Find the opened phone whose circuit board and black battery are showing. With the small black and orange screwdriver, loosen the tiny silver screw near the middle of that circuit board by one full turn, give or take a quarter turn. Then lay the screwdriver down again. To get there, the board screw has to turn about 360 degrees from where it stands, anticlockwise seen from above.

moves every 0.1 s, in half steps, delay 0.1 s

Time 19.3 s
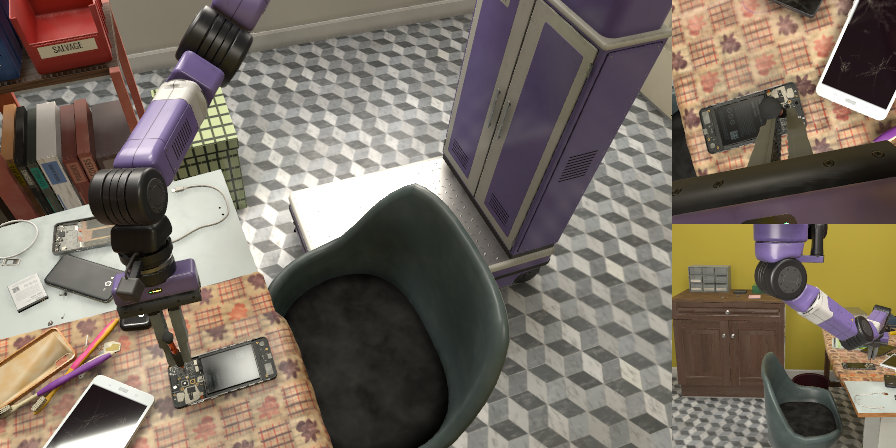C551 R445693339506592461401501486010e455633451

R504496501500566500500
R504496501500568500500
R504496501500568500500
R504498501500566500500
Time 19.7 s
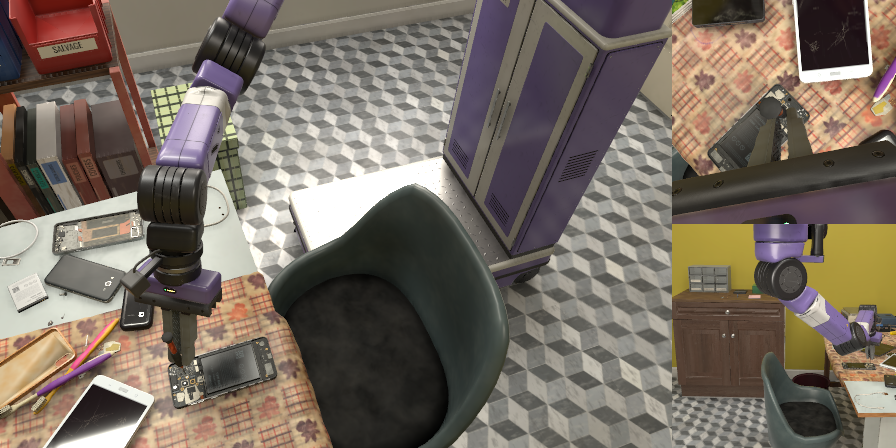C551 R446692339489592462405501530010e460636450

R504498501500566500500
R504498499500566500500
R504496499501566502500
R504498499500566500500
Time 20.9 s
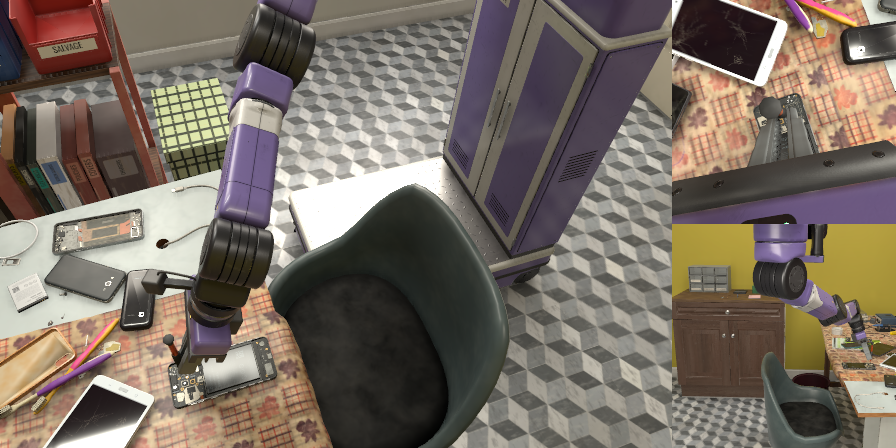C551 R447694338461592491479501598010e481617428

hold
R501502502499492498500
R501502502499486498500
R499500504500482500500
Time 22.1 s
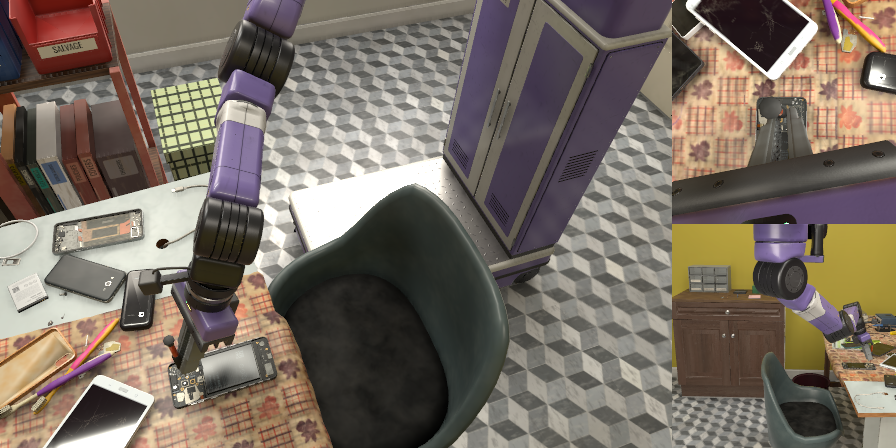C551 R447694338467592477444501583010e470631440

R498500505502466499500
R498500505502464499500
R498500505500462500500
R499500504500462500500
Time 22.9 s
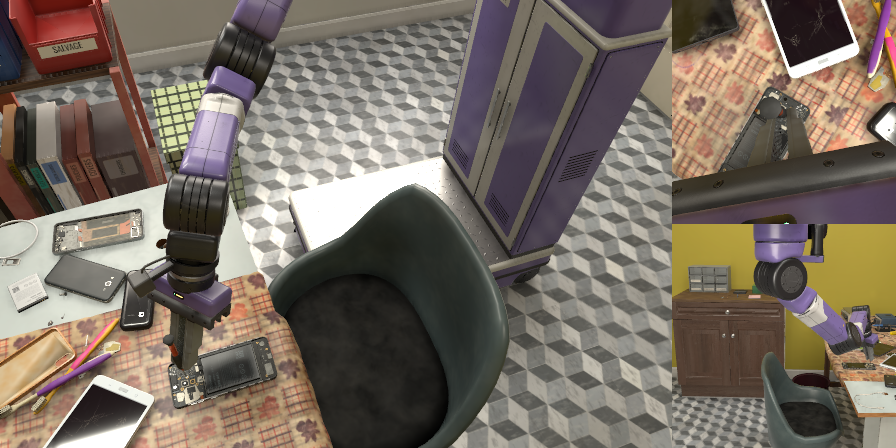C551 R446694339483591463411501545010e463637449

R499502503502462499500
R499502503500462500500
R498502505501462502500
R498502505501462502500
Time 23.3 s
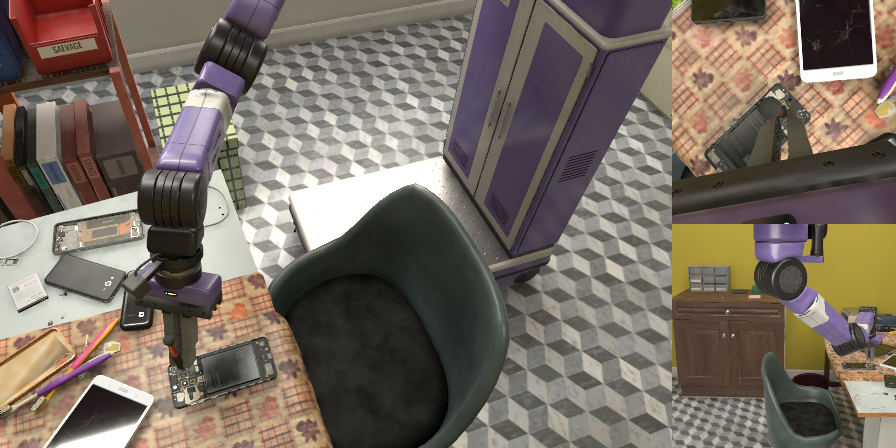C551 R446694339495591459401501515010e458636451

R498502505502462499500
R497502503502462499500
R499502503501462502500
R499502503501462502500
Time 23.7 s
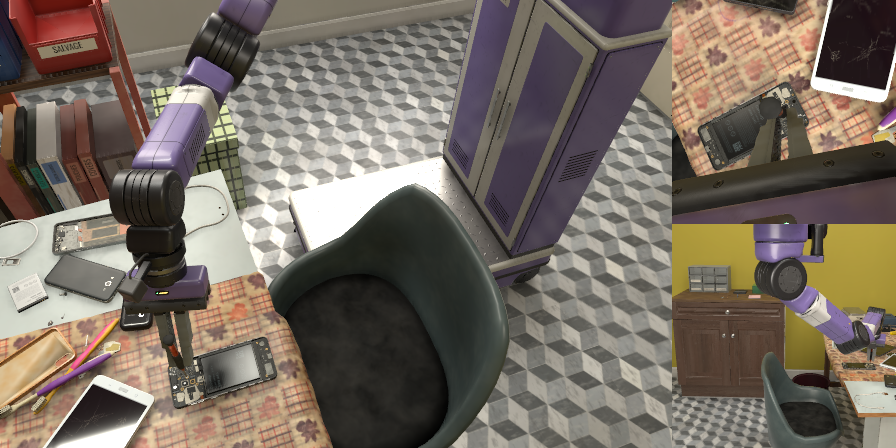C551 R445694339507591460401501486010e455633450

R499502503501464502500
R499502503501468502500
R499502503501470502500
R499502503501472502500
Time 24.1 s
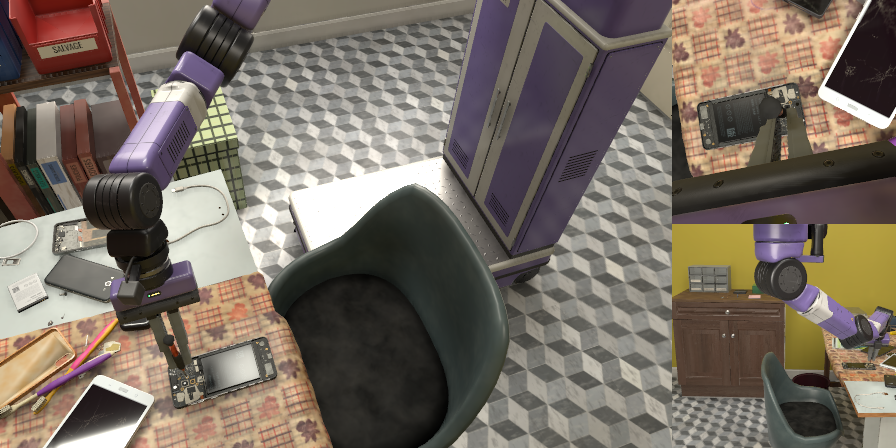C551 R445694339516591462408501462010e454627447

R499502503501474502500
R499502503501476502500
R499502503501478502500
R499502503503480501500
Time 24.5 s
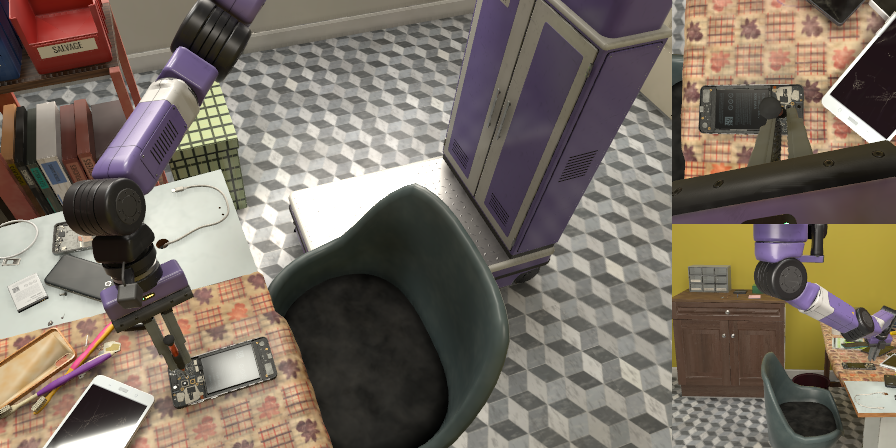C551 R445694339523591466417500445010e454621442

R499502503503484501500
R499502504501490502500
hold
hold
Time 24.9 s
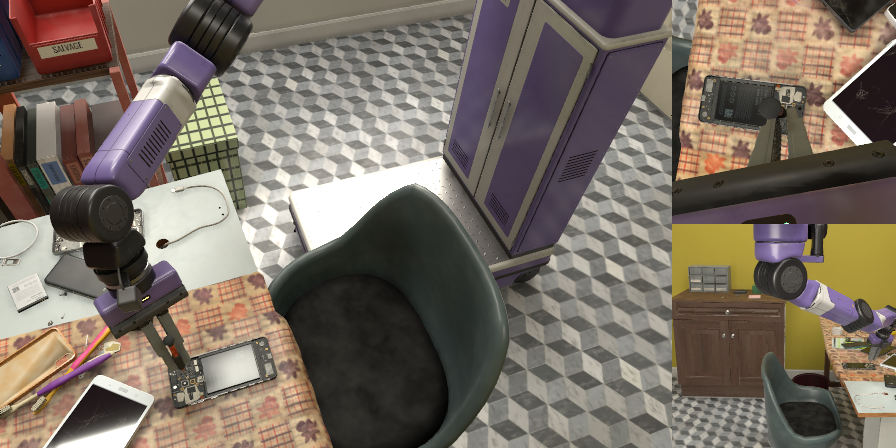C551 R444694338526591469422500437010e456618439

R499494504
R499488504500504500500
R501488502500518500500
R503492503500534500500
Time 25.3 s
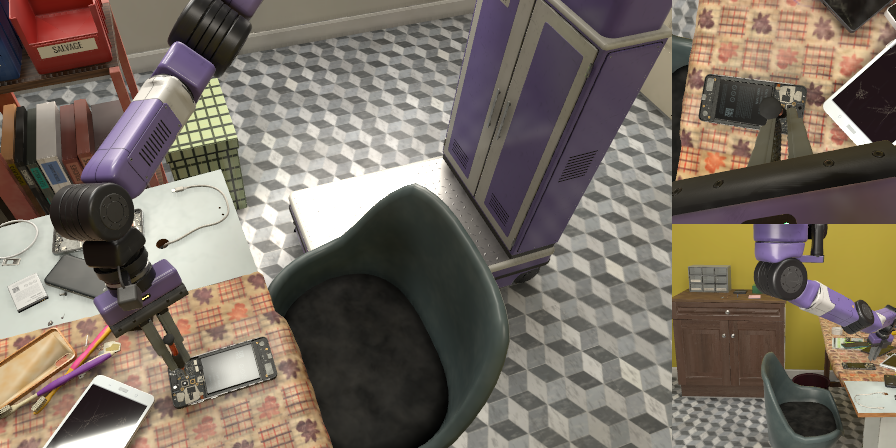C551 R444693339525592468420500439010e454620441

R505492502500548500500e488550544
R504494505500560500500
R503494503500566500500
R505496502499566498500
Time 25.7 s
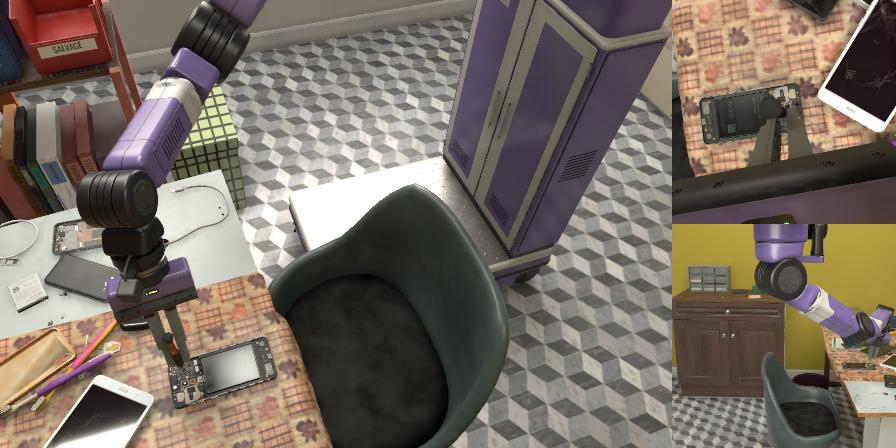C551 R445693339511592462403500474010e454631450

R504496501499566498500
R504496501500566500500
R504496501500566500500
R504496501500566500500
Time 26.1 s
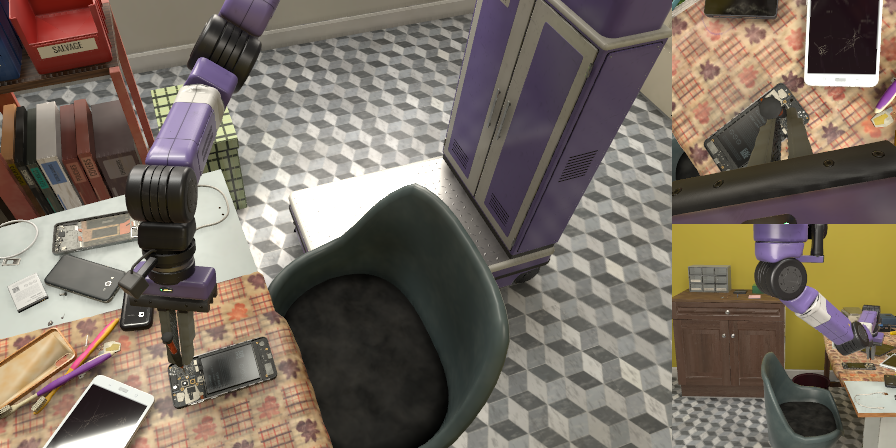C551 R446692339492592461403501524010e459636450

R504496501500568500500
R504498501501568502500
R502498499501566502500
R502498499500566500500
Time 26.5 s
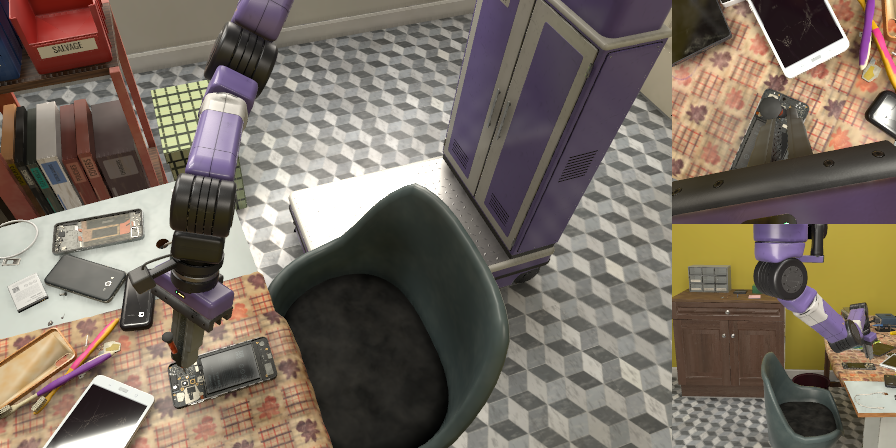C551 R447693339473592470427501568010e467633443

R504498499500566500500
R504498499500564500500
R502496499498552501500
R502498499498538501500
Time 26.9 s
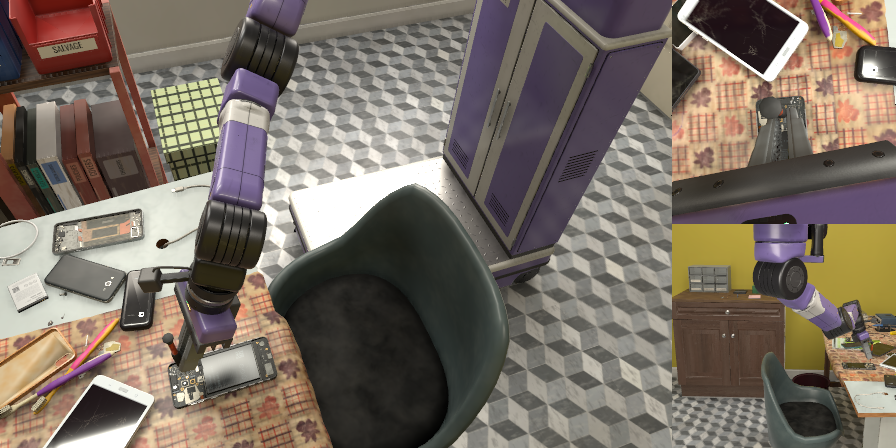C551 R447693338463592486466500594010e477622431

R500500500500520500500
R501502502
R501504502
R501504502
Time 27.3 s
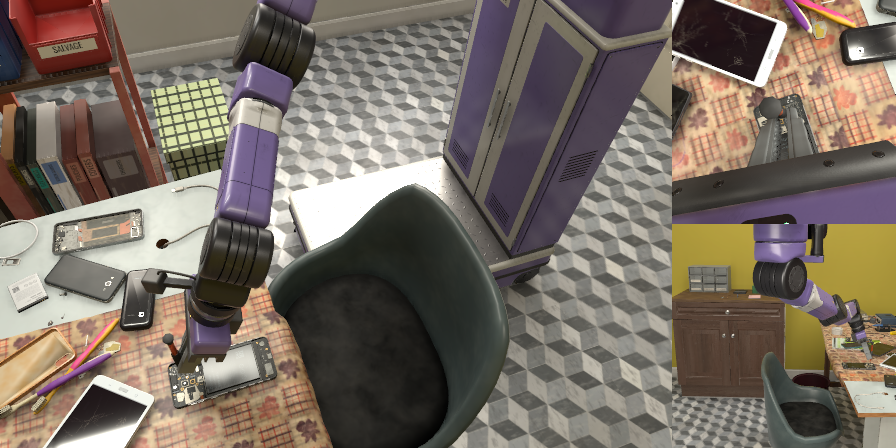C551 R447694338461592491479500598010e481616428

R501502502
hold
hold
R501502502499492498500
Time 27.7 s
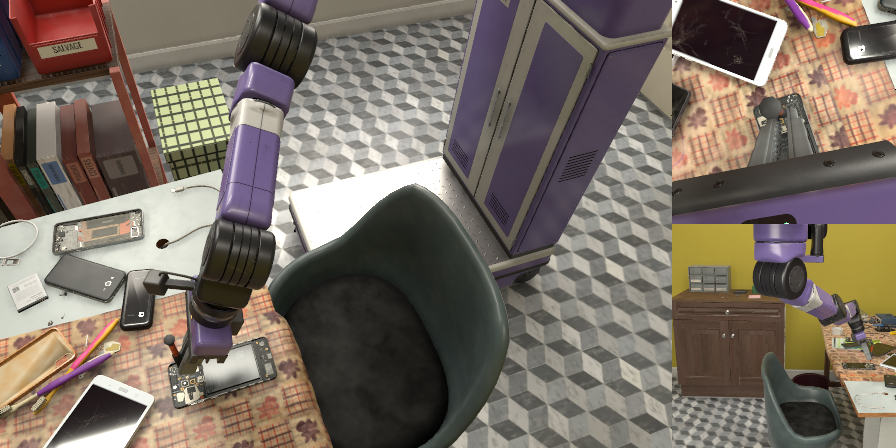C551 R447694338461592491479500598010e481616427

R501502502499486498500
R499502504499482498500
R499502504500478500500
R499502504500478500500
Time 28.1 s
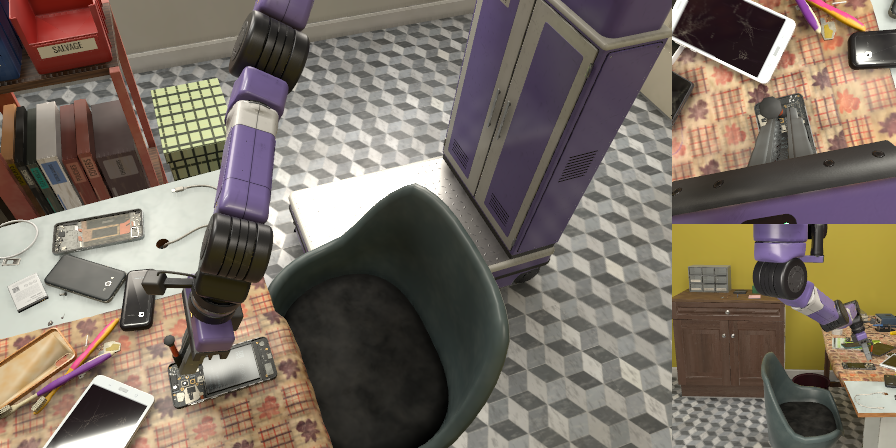C551 R447694338463592486466501594010e477623432

R499502504500478500500
R499502504500476500500e473524526
R498502505499474498500
R498502505499472498500
